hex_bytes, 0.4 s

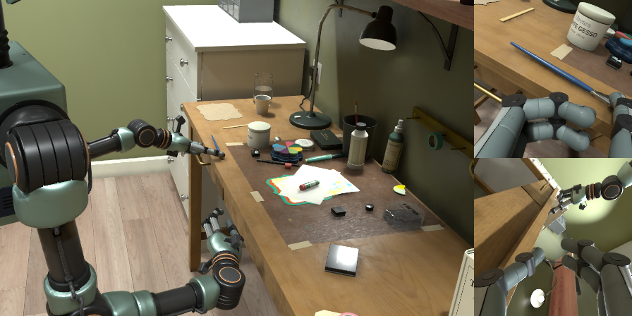R -7 738 1181, -5 -8 100, -77 -64 -9, 19, tips 0 -19 146, 12 17 146, -12 18 147. L -71 744 1594, 76 43 48, 61 -23 -76, 38, tips 0 77 145, 12 21 97, -12 21 97. Camera 741, 2 43 90, 100 -4 0

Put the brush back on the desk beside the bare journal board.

800800801800800800D9C8008008008008008008008008008AF651875800800800B8B800800800800800800800800800
